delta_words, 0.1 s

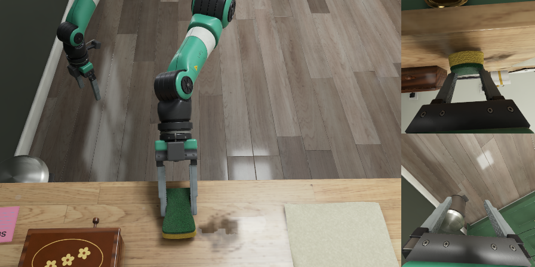R -390 944 916, 0 100 0, 76 0 -64, 80. L -39 668 323, 5 60 -80, 100 0 6, 47. Camera 1612, 0 79 61, 100 -1 0

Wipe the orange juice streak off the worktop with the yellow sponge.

R right 0 L left 8 down 11 away 1 tipaway 0 close 1
